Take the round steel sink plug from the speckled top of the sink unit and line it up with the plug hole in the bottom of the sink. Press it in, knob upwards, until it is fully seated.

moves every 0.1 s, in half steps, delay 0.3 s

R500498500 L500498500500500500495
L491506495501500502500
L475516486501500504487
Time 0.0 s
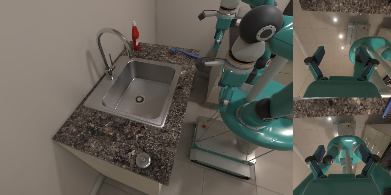C551 R576597408500600500534500594096e633572436 L555594325500600500534500594096e619570321

L454530478502500507500
L438542471505498512483
L429550464506498516500
L426554461505498518487
L422556460506498521500
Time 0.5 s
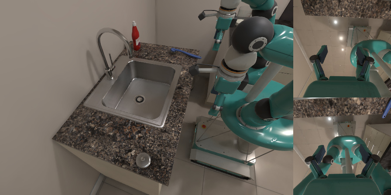C551 R576597408500600500534500594096e633572436 L548599321496600501533500594082e617570321

L422558462506498523487
L422558462507498525500
L423560463507498525490
L424560461507496525500
L423562463507496525500
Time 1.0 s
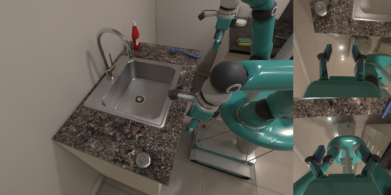C551 R576597408500600500534500594096e633572436 L528615311479598507532500595056e610573319

L425562465506498523500
L427564466506498523500
L429566466506498523500
L431570467504498520500
L439566474504498516500
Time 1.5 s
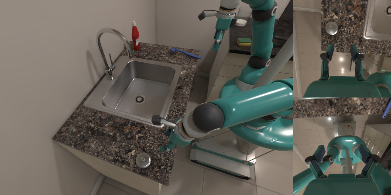C551 R576597408500600500534500594096e633572436 L508632301459591513530500596050e602578315

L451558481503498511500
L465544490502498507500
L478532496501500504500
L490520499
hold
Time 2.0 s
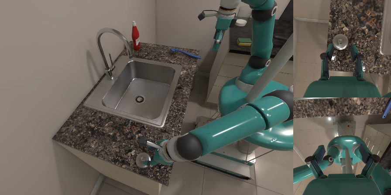C551 R576597408500600500534500594096e633572436 L491651294447584516528500596050e589589309

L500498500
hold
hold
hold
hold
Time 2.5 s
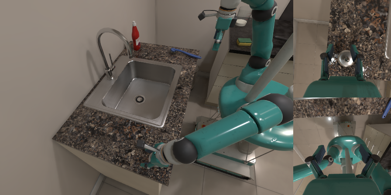C551 R576597408500600500534500594096e633572436 L490654294446583516528500596050e587591309

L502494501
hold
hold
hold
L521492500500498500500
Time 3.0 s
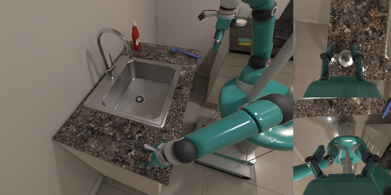C551 R576597408500600500534500594096e633572436 L490653294446583516528500596050e587591309

L541488502
L556490502500498500500
L555498504500498500500
L543506502
L529508502500498500500
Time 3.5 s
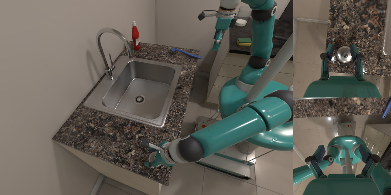C551 R576597408500600500534500594096e633573436 L495652294446583515527500596050e591588309

L516506501
hold
hold
hold
L489512503501500498492
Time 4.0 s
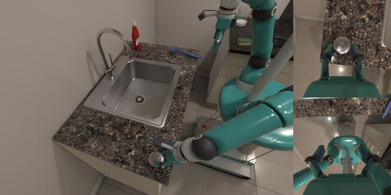C551 R576597408500600500534500594096e633573436 L504654295446583514525500597050e600582310

L480526504500500500486
L480530504500500500500
L486522504500500500491
L491510502
L496504501
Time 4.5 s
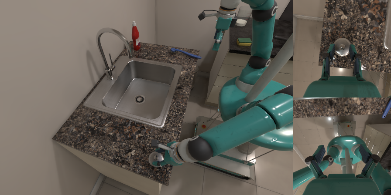C551 R576597408500600500534500594096e633572436 L501658295446583514526500597038e597584309

hold
hold
L502498501500500500466
hold
L500498500
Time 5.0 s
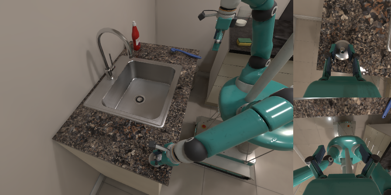C551 R576597408500600500534500594096e633572436 L499660296446583514526500597034e594586309

hold
hold
hold
L500478508
L496460520
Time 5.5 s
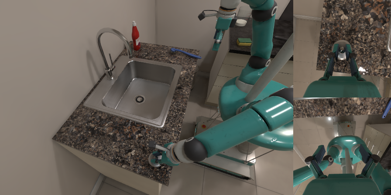C551 R576597408500600500534500594096e633572436 L499660296446583514526500597019e594586309

L491450545
L485454571500502500500
L482462590
L479472600502504501500
L479482606502504501500
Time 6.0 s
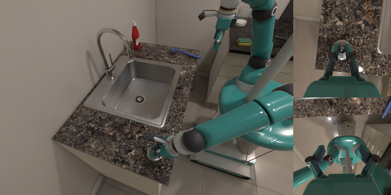C551 R576597408500600500534500594096e633572436 L497652305446583514526500597019e596583313

L478488608500504500500
L478494610500504500500
L476496610502504501500
L476502608502504501500
L479504606499504502500
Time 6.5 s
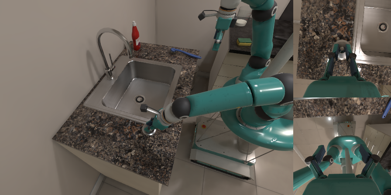C551 R576597408500600500534500594096e633572436 L492648330447583516529500596019e593581319

L478508608499504502500
L478512608502506501500
L477516606
L478520604500504500500
L479526604500504500500
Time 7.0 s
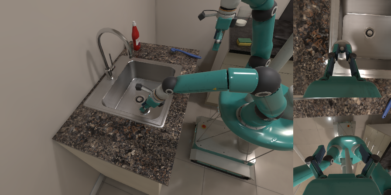C551 R576597408500600500534500594096e633572436 L485650359447583518532500595019e585584330

L480532603501504502500
L479540598501504502500
L480546594500504500500
L482556590500504500500
L483564585501504502500
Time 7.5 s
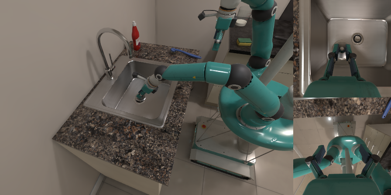C551 R576597408500600500534500594096e633572436 L479657387448583520536500593019e574591345

L484574575501504502500
L487580565
L492576550500502500500
L494564534
L496546520
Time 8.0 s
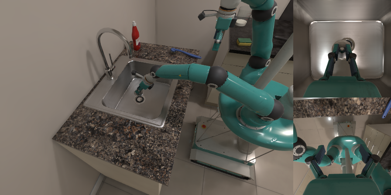C551 R576597408500600500534500594096e633572436 L474675409449583522539500592019e565606361

L499532512
L498514506
hold
hold
hold
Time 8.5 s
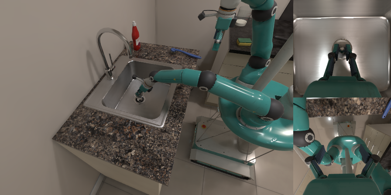C551 R576597408500600500534500594096e633572436 L472690417449583522539500592019e561619369

hold
L502514501
L501532502
L499542502
L499540502
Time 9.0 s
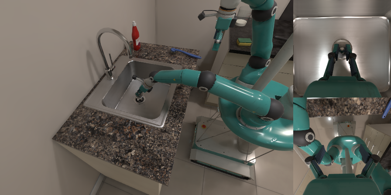C551 R576597408500600500534500594096e633572436 L472690417449583522539500592019e561619369

L500534500
L502524501
L502516501
L502512501
L500512500
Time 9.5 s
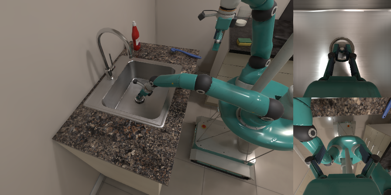C551 R576597408500600500534500594096e633572436 L472701417449583522539500592019e559625370

L501512498
L501514498
hold
R498498499
hold
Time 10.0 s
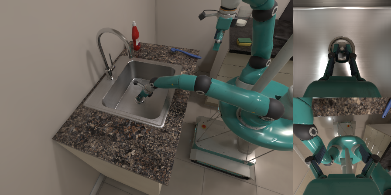C551 R577597408500600500534500594096e633572436 L472703418448582522539500592019e559626370

hold
L501508498
L501502498
L501498498
L501496498500500500515
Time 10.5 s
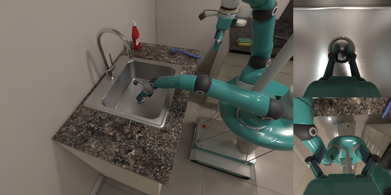C551 R577597408500600500534500594096e633572436 L472703418448582522539500592019e559626370

L501496498500500500500
hold
hold
hold
hold
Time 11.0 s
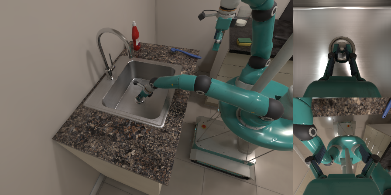C551 R576597408500600500534500594096e633573436 L472703417448583522539500592023e559626370

L500494500
L502480501
L504462499500500500506
L507438498
L512420495500500500516
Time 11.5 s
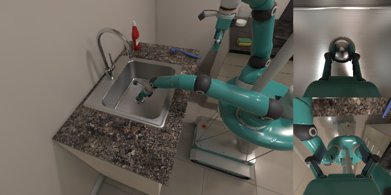C551 R576597408500600500534500594096e633572436 L472703417449583522539500592034e559626370

L519402491
L527394487500500500514
L533388487
L536392484
L536400484
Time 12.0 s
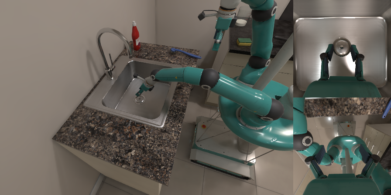C551 R576597408500600500534500594096e633572436 L476680416448583522539500592056e564610366

L534412485
L526428489
L519446491
L512470495
hold
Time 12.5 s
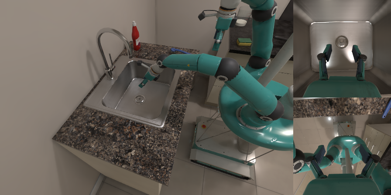C551 R576597408500600500534500594096e633573436 L484657412448582522539500592060e572596360

hold
hold
hold
hold
hold
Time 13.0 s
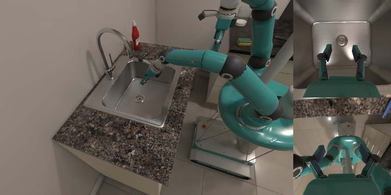C551 R576597408500600500534500594096e633572436 L486652411448583522539500592060e575592359

hold
hold
hold
hold
hold
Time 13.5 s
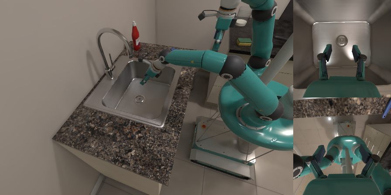C551 R576597408500600500534500594096e633572436 L486652411448583522539500592060e575592359

hold
hold
hold
hold
hold
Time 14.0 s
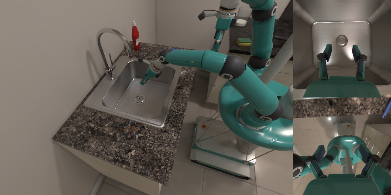C551 R576597408500600500534500594096e633572436 L486652411448583522539500592060e575592359

hold
hold
hold
hold
hold
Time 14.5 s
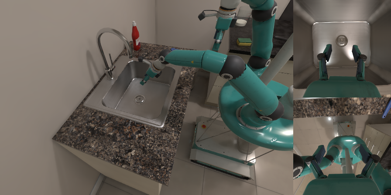C551 R576597408500600500534500594096e633572436 L486652411448583522539500592060e575592359

done
